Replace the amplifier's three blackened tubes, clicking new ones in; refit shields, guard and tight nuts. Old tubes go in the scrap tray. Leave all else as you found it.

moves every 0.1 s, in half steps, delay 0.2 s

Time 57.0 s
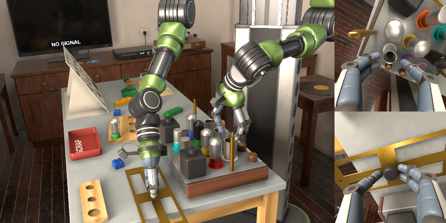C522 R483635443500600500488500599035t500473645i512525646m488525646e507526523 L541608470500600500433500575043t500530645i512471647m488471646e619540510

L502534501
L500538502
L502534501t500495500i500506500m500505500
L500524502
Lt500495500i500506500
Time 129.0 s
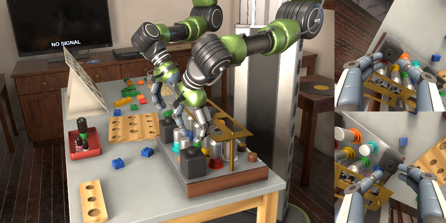C522 R496599505500600500417500555034t500474646i512525647m488525646e537538581 L511599451500600500428500569033t500526645i512475646m488475646e592533490

R502538500 L501538498
R502534500 L502534500
R502530501t500505500i500496500m500497500 L502530500t500496500i500504500m500503500
R500522502t500506500i500495500m500496500 L502522501t500495500m500504500
R500514502t500506500i500495500m500496500 L502514501t500495500i500504500m500504500
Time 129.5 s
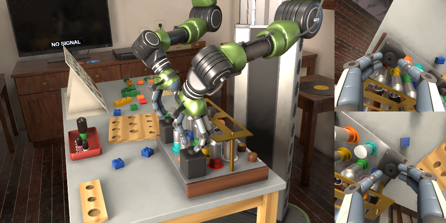C522 R496606505500600500416500555033t500474646i512525647m488525646e536539580 L511606450501600500428500569033t500526645i512475646m488476646e591532489

Rt500506500i500495500m500496500 Lt500495500i500504500m500504500
Rt500506500i500495500m500496500 Lt500495500i500504500m500504500
R502500501t500503500i500495500m500496501 Lt500495500i500504500m500504500
Rt500504499i500497499m500499500 Lt500497499i500502500m500501500
Rt500510496i500493497m500494498 Lt500491496i500506498m500506498
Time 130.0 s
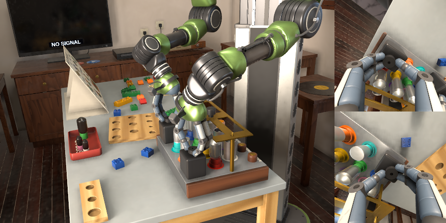C522 R495609505500600500416500555020t500482646i512519647m488520647e535539580 L511609450500600500428500569021t500519646i512480647m488481647e591532489

Rt500516492i500488495m500489495 Lt500485493i500511496m500511496
R502496501t500517492i500486495m500487495 L502496501t500484493i500513495m500513495
R502486501 L502486501i500514495m500513495
R502478501i500485495 L502476501500498502500
R502470501500496502500 L502468501500494502500
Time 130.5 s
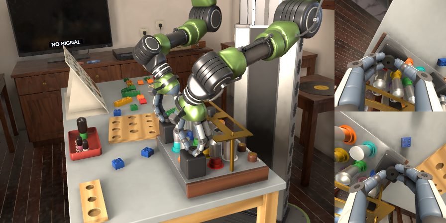C522 R496608505500600500416500555016t500485644i512518647m488519646e536539580 L512608450500600500428500569018t500516644i512481646m488482646e591532489

R507460503500488502500t500515494 L506458501500486502500i500514495
R514444507500478500500 L516444500500476500500
R526436516500468500500 L533436503500466500500
R546434528500460500500 L554436504500458500500
R563444541500456500500 L573444506500454500500
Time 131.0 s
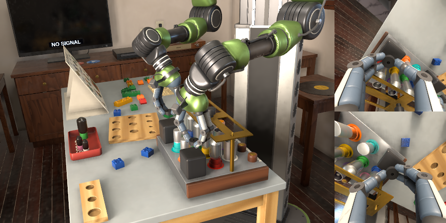C522 R497600506500600500411500547016t500485645i512518647m488519646e536539581 L513600450500600500420500561018t500516644i512481646m488482646e595534492

R575456550500454500500 L585456505500452500500
R580470553500454500500 L594470505500452500500
R584482554502454500500 L595482505500452498500
R575496548502458500500 L587496502500456498500
R560508539501466498500 L568508503500464498500
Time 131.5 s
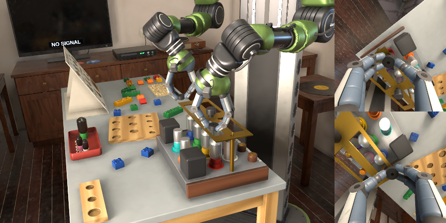C522 R511592515499600500401499517016t500485645i512518647m488519646e540536591 L529591451499600500405499532018t500516644i512481646m488482646e611539503

R539514526500476498500 L546514502500474500500
L525512502
hold
hold
hold
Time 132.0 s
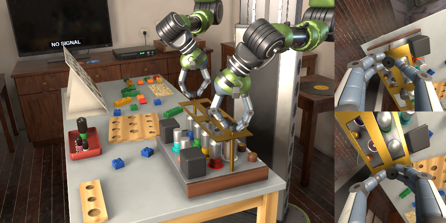C522 R519593520500600500400500501016t500485645i512518647m488519646e540534597 L539593451500600500401500515018t500516644i512481646m488482646e618540509

hold
R504502501 L500502502
R506506501 L499506502498500500500
R506512501 L499510502
R504516501 L499516502t500487495i500515494
R502520501t500514494i500485494m500486495 L500518502
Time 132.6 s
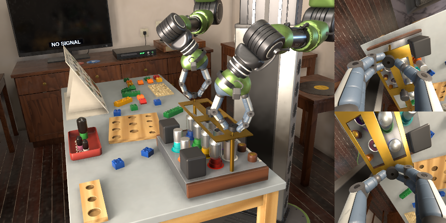C522 R519594520500600500400500501016t500485645i512518647m488519646e540534597 L538594451500600500401500515018t500516644i512481646m488482646e618540509

R500520502 L500520502
R500514502
hold
hold
hold
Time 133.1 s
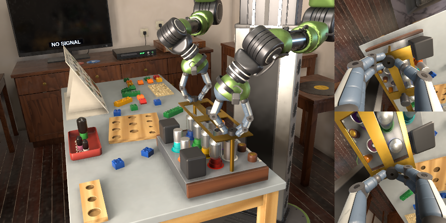C522 R519597520500600500400500501016t500485645i512518646m488518646e540534597 L538597451500600499401500515018t500517644i512482646m488482646e618540509

R500502500500544500500 L502502501500538500500
R500500500500588500500 L504500501500578500500
R498500500500624500500 L504500501500610500500
R498500500500638500500 L504500501500624500500
R498500500500644500500 L504500501502628500500
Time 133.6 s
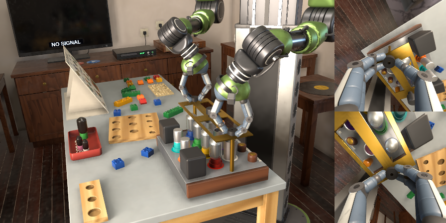C522 R519597520499600500406499535016t500484645i512517646m488518646e544532601 L539597451500600499410500544018t500517645i512482645m488483645e615539505

R498500500498644500500 L504500501502624500500t500488496i500510497m500508498
R499500502498632500500t500516494i500487496m500489496 L504500501502592500500t500496498i500503499m500502499
R499500502498618500500 L502500501502556500500t500501500i500499500m500499500
R500500502496600501500t500512496i500491497m500492497 L502500501502518500500t500501500i500497500m500497500
R500500502496572501500t500504499i500497499m500497499 L502500501500464500500t500502500i500496500m500496500
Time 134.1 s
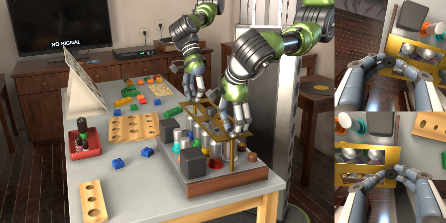C522 R519597519500600502472498596016t500483645i512516646m488517646e543526615 L539597451499600499461500592020t500519645i512482646m488483645e606538497

R500500502496538501500t500499500i500501500m500501500 L500500500500416500500
R502500501498492500500t500498500i500502500m500502500 L500498500500392500500i500499500
R502500501500452500500t500497500i500503500m500503500 L500496500500392500500
R502500501500422500500t500497500i500504500m500504500 L500496502500398502500
R504500499498396500500t500498499i500503500m500502500 L502498501500390502500t500502500i500499500m500499500
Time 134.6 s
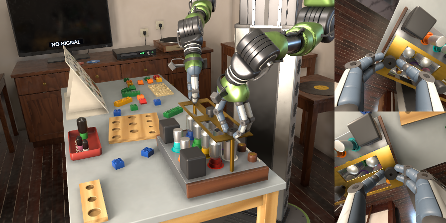C522 R518597520500600501492499600022t500480645i512519646m488519646e540525618 L539597451501600500425501566026t500522645i512479646m488479645e611539502

R504498499498376499500 L502500500500374500500i500499501m500498501
R504498499498362499500 L502500500498362500500
R501496498498358499500t500499500 L500498500499360502500i500499501m500498501
R502498500498356499500i500501500m500501500 L498498500497386505500t500496500i500504500m500503500
R500498500500356498500t500499501i500500501m500501501 L496496501497426505500i500505500m500504500
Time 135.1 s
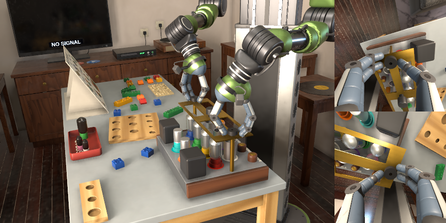C522 R519598520499600501422499563027t500478645i512522646m488522646e546530606 L540598451502600500401502487029t500524645i512477647m488477646e620540511

R500498502501380498500t500503501i500496501m500497501 L496498501499490502500i500505500
R500498502501420498500 L499500502500552500500t500502500i500505500m500504500
R500498502502480500500t500505500i500494500m500495500 L501500504500602500500i500501500m500504500
R500498500502548500500t500503500i500498500m500498500 L501498504500632500500t500498500i500502499m500501500
R500500500500602500500t500504499i500496499m500497499 L499496502500646502500t500490498i500506498m500504499
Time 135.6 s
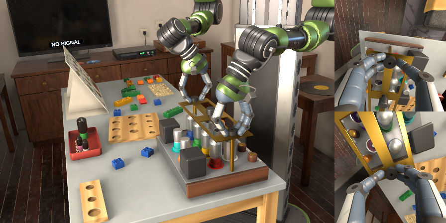C522 R519597520500600500400500497022t500480646i512518647m488519647e540535596 L539598451501600500402501481023t500522645i512483647m488483646e620540511

R502500500500634500500t500509496i500492497m500492497 L499496502500652502500t500484494i500510496m500509496
R500500500500648500500t500515493i500488495m500488495 L501498504503652503500t500487495i500508497m500508497
R500498500500650500500t500514494m500489496 L501496504502652501500i500508497m500509497
R500498502498644500500t500514494i500488495m500489496 L503496503504632501500t500494498i500505498m500505498
R500496502498628500500 L503496503502590501500t500499500i500501500m500501500
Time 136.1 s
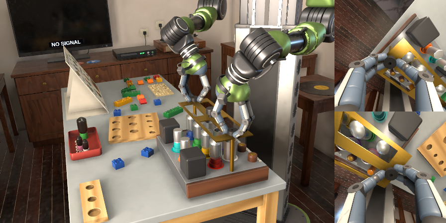C522 R519598519500600502430499571017t500483644i512516646m488517646e546529607 L539598451500600499432501573018t500519645i512485646m488483646e611539501

R500496502496612501500i500489496 L503496503502548500500t500502500i500499500m500499500
R500496502496592501500t500509497i500493498m500493498 L503496503502506500500t500503500i500497500m500497500
R502496500497564503500t500502499i500498499m500498499 L500498502500452500500t500503500i500496500m500496500
R502496501497528503500t500499500i500501500m500501500 L500498502500408500500
R502498501499482502500t500498500i500502500m500503500 L500498500500388500500t500501500i500496500
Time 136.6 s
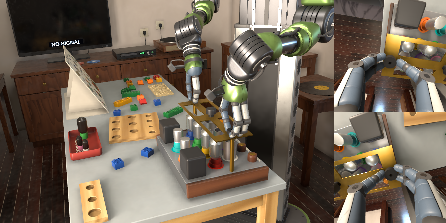C522 R518598520501600501497499600018t500481645i512516646m488517646e539525618 L539597451500600500459500591025t500523645i512482646m488480646e607538497

R504498501498444500500t500497500i500503500m500503500 L502498500500390502500m500498500
R504498499500416500500i500503500m500503500 L502498500500396502500i500497500
R504498499498392500500 L502500500500386502500
R503498497498372499500 L500500500498372500500t500497500i500503500m500503500
R502498500498362499500 L500500500498362500500t500496500m500504500
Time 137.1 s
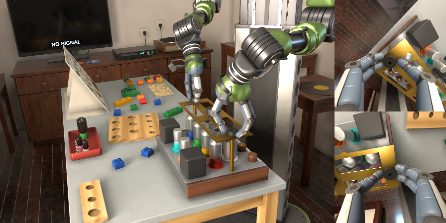C522 R519598520500600502465498594026t500478645i512520646m488521646e545526614 L539597451501600500408501538030t500524645i512477646m488477646e615539506

R501498498498358499500t500501500i500498500m500499500 L498498500499364502500
R500498500500356498500t500503501i500495500m500496501 L498496500499396504500t500501500i500504500m500504500
R500498502500356498500 L498496500497438505500m500504500
R502498501501388498500t500504500m500496500 Li500504500
R502498501501432498500t500502499m500498499 L498498500t500494499i500502500m500503499
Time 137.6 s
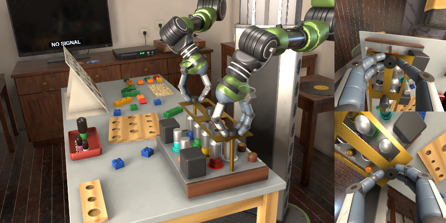C522 R519598520499600499403499525022t500479646i512518647m488519647e543533600 L539597451500600500408500461024t500523645i512482646m488482647e622540512

Rt500508497i500492497m500494498 L500500500500498500500t500488496i500506498m500508497
Rt500513495i500487495m500489496 Lt500483494i500511496m500513495
Rt500514494i500485494m500487495 L500498502
Rt500513495 L500498502t500486495i500511496m500515495
R500498502500516502500t500509497i500489496m500491497 L500498502500516500500t500491497i500507497m500511496
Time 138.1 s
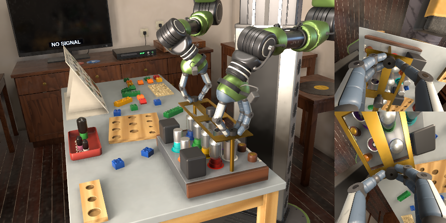C522 R519598520500600500400500495017t500483644i512517646m488517646e540535596 L539597450500600500410500457018t500518644i512484646m488482646e622540513

R500498500500554502500 L501498504500554500500
R500498500500594502500 L501498504502594500500
R500498500500624500500 L501498504500624500500i500507498m500510497
R500498500500640500500 L501498504500640502500t500489497i500507498m500511497
R500498500498646500500 L501498506500648502500t500488495i500508497m500512496
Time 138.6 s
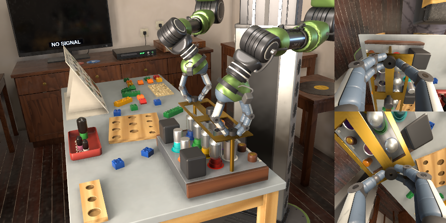C522 R519598520499600501406499534017t500482645i512516646m488517646e543533601 L539597451501600500400501495018t500519644i512484646m488482646e619540510

R500498500498644500500t500512496i500489496m500490497 L501498506502648501500t500486495i500510497m500513496
R500498502498632500500t500513495i500487496m500489496 L503498505502634501500t500487495i500508497m500511496
R500498502498616500500t500515494i500486495m500488496 L503498503502618501500t500486495i500509497m500512496
R500498502496600501500t500511496i500489497m500491497 L503498503502600500500t500491497i500506498m500508497
R500496500497570503500t500504499i500497499m500497499 L503498503502572500500t500497499i500502499m500503499
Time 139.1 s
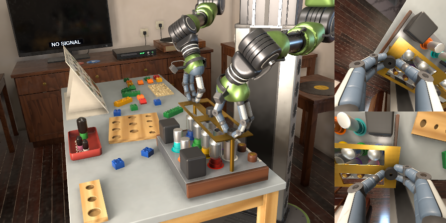C522 R519598519501600502473498596017t500482645i512516646m488516646e544526615 L539597451500600499438500578018t500518644i512485646m488483646e610538500

R502498500497536503500t500499500i500501500m500501500 L505498503502538500500t500501500i500499500m500499500
R502498501499490502500t500498500i500503500m500502500 L504498501500490500500t500502500i500498500m500498500
R502498501500450500500t500497500i500503500m500503500 L502498501500450500500t500503500i500497500m500497500
R502498501500422500500t500496500i500504500m500503500 L502498501500420500500t500503500
R504498499500396500500m500503500 L502498500500396500500t500502500i500498500m500498500
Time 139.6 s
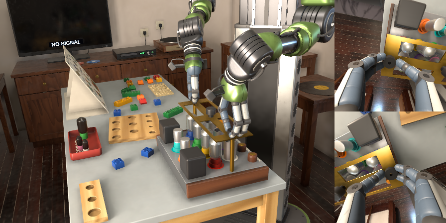C522 R518597520500600501492499600022t500479645i512519647m488519647e540525618 L539597451500600500455500589023t500521645i512482646m488480647e607538498

R506498499498376499500 L500500500500374500500i500497500m500498500
R504498499498360499500i500502500m500502500 L500498500500360500500i500497500
R502498500498352499500 L498498500499352502500t500501501
R502498500500352498500 L500498500499354502500
R502498501500356498500t500499501i500498500m500499500 L500498500499358502500m500501500
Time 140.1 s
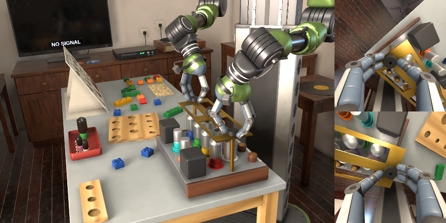C522 R519598520499600501422499562029t500477645i512523647m488522647e546530606 L539597451502600500404501526029t500523645i512478646m488477647e616540507

R500498502501384498500t500504501i500494500m500495500 L498496500499386502500t500495500i500504500m500505500
R500498502501424498500 L496496501497426505500
R500500502501488498500t500505500i500494500m500495500 L499498502499488502500t500495500i500504500m500505500
R500500502502552500500t500502499i500498499m500499499 L500498502499552502500t500501500i500504500m500505500
R502500501502602500500t500506497i500495498m500496498 L501500504500602500500t500498499i500501500m500503499
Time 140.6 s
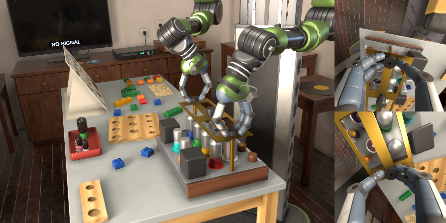C522 R519597520500600500400500498021t500480646i512518647m488519647e540535596 L539597451500600500409500459022t500520646i512481646m488481647e622540512

R502500501500630500500t500510496i500493497m500493497 L501498504500632500500t500490496i500505498m500507497
R502498500500644500500t500513495i500490496m500490497 L499498504500646502500t500483493i500509496m500510496
R500498500500650500500t500513495i500489496m500489497 L500498502500650502500t500482493i500511496m500510496
R500498502498646500500t500515494i500488496m500488496 L501496504503646503500
R500498502498630500500 L503496503502630501500
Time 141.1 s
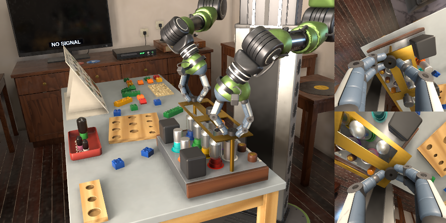C522 R519598519500600502430499571017t500482644i512516646m488517646e546530607 L539598451501600499408501539018t500519644i512484645m488484646e615540506

R500498502497614503500i500489496m500489496 L503496503502614501500
R500496500496592501500t500509497i500493498m500494498 L503496503502594500500t500490497i500506498m500506498
R502496500496564501500t500502500i500499500m500499500 L502496501502564500500t500498500i500501500m500501500
R502496500496524501500t500499500i500501500m500501500 L502496501502524500500t500501500i500499500m500499500
R502498501498478500500t500498500i500502500m500502500 L502496501500478500500t500502500i500498500m500498500
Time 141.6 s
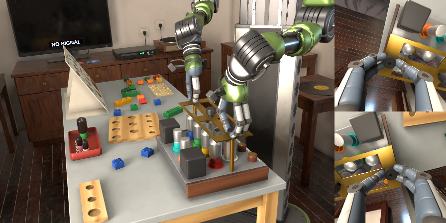C522 R518598520501600502497499600018t500481645i512516646m488517646e539525618 L539598451500600500460500592019t500519645i512483646m488483646e606538497

R504498501499442502500t500497499i500503499m500503499 L502498501500440500500t500503500i500497500m500497500
R504498501498416500500t500497500m500503500 L502498500500414500500
R504498499498390500500t500498500 L502498500500390500500
R504498499498370499500 L500498500500370500500t500501499
R503498497498356499500 L500498500500356502500
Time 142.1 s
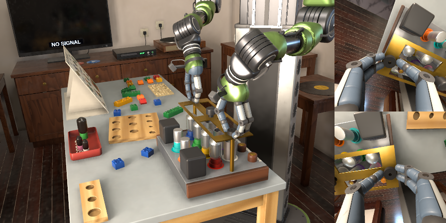C522 R519598520500600502464498593026t500477645i512520646m488521646e545526614 L539597451501600500430501571026t500522645i512479646m488480646e610539501

R502498500498350499500t500503501i500497501m500496501 L500500500499352502500t500496500i500504500m500505500
R502498500500352498500 L500498500499354502500t500498501
R500498502500362498500t500504500i500496500m500495500 L498498500499362502500t500502501
R500498502501398498500i500499500m500498499 L498496500499400504500t500499500i500500501m500501500
Rt500506498i500495498m500495498 L496498501497442505500t500492498i500504499m500506498
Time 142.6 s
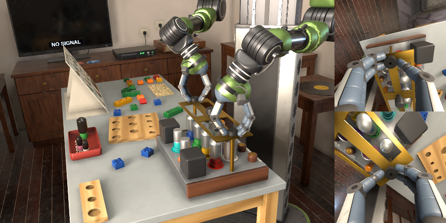C522 R519598520499600499402499521022t500480646i512519647m488518647e543533600 L539597451502600501402502481023t500522645i512483646m488483647e620540511

R502498501502474500500t500512495i500490496m500491496 L498498500t500485495i500509497m500511496
Rt500516493i500485494m500487495 Lt500487495i500510496m500512495
Ri500487495 Lt500488495i500511496m500513495
Ri500487496m500487496 Lm500513495
Li500510496
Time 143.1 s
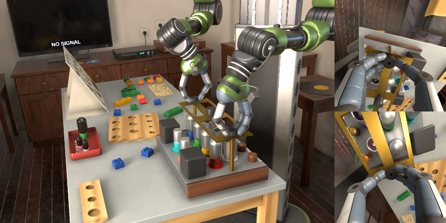C522 R519598520500600500400500495017t500483644i512517646m488516646e540535596 L539597451500600500410500457018t500518644i512484646m488483646e622540513

Lt500488495i500511496m500514495
Ri500487495m500487495
hold
R502496500
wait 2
R502496500500542500500 L502498501500540500500
R502496500500584500500 L503498503500582500500
R500496500500620500500 L501498504500620500500
R500496500498638500500 L501498504500638500500
R500496500498644500500 L501498504500648502500
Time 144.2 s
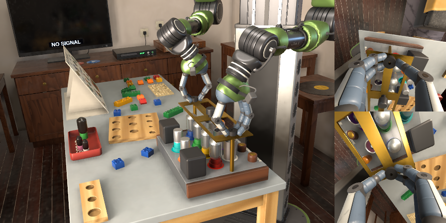C522 R519598520499600501402499520017t500483644i512517646m488516646e543533600 L539598451501600500402501480017t500519644i512485646m488484646e620540511

R500496500498648500500 L501498504500650502500
R500496500498636500500 L501496504502638501500
R500496500496620501500 L501496504502622501500
R500496502496606501500t500513495i500489496m500489496 L503496503502608501500t500488496i500508497m500510496
R500494500496580501500t500506498i500495498m500495498 L503496503502580500500t500495498i500504499m500505498
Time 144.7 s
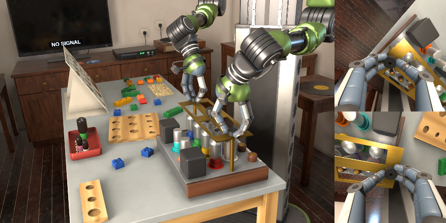C522 R519598519500600502461498592017t500482644i512517646m488516646e544526614 L539598451500600499428501570017t500519644i512485646m488485646e610539501

R500494500496548501500t500499500i500501500m500501500 L503496503502550500500t500501500i500499500m500499500
R502496500498504500500t500499500i500502500m500502500 L503498503500504500500t500502500i500499500m500499500
R502496501499460502500t500497500i500503500m500502500 L502498501500462500500t500503500i500498500m500498500
R502498501500430502500t500497500i500503500m500502500 L502498501500428500500t500503500i500498500m500497500
R504498501500404500500 L502498500500402500500t500501500
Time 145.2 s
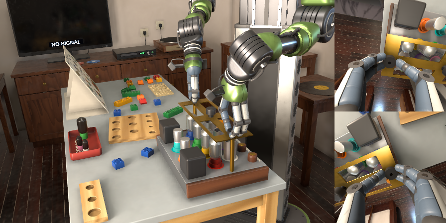C522 R518597519501600501499499600021t500480645i512519646m488519647e539524619 L539597451500600500461500592021t500521644i512482646m488482647e607538497

R504498499500382498500 L500500500500380500500t500499500i500499499
R504498499498364499500 L500500500500364500500t500499500i500498500m500497500
R504498499498352499500 L500498500500354500500t500500501i500497500
R502498500497350497500i500501500m500503500 L500498500499352502500t500501500i500498500
R502498501500354498500t500499501 L498496500497354503500
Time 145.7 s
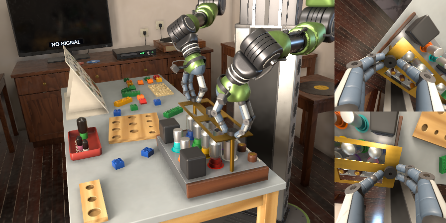C522 R519597520499600501433498574026t500478645i512522646m488520647e546529607 L539598451501600500409501542026t500522644i512480646m488479647e615540506

R500498502501374498500t500503501i500496500m500495500 L498496500497374505500t500501501i500504501m500505500
R500498502501414498500m500495500 L496496501497414505500t500502501
R500500502501468498500t500505500i500495500m500494500 L498498500499468504500m500505500
R500500502502534500500t500505500i500495500m500499500 L500498502500534502500t500498500i500501500m500501500
R502500501502588500500t500504498i500498499m500496498 L501500504500588500500t500492498i500505498m500505498
